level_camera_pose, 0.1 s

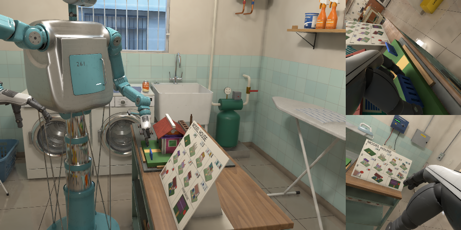R -467 319 985, 33 92 21, 94 -30 -18, 96, tips 15 -12 123, 21 106 124, 4 106 125. L -121 586 1534, 14 99 1, -20 2 98, 45, tips 15 -6 125, 15 -86 126, 6 -45 63. Base. Camera 1450, 1 27 96, 100 -4 0
R383580496533592521594470482096t500500500i500500500m500500500 L470647634514599501480502598045t500500500i500500500m500500500 B500500500

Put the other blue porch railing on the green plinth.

L470647634514599501480502598043t500501500i500499500
